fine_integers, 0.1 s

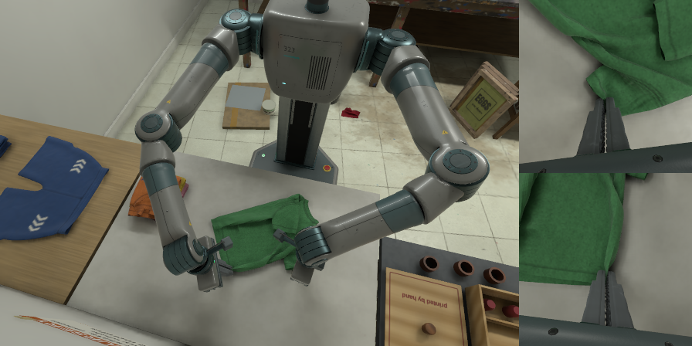R 739 -99 19, -13 24 -96, 86 50 1, 3. L 673 119 17, -4 1 -100, -99 14 4, 4. Base. Camera 882 56 875, -50 -15 -85, -25 97 -2
73864,-9863,1857,-14451,-25127,-2125,316,67259,11870,1681,20406,-23605,-574,388,0,0,0

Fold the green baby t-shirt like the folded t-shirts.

73825,-9857,2292,-14432,-25158,-2343,542,67048,11701,2537,20838,-23476,-421,623,2,-6,4
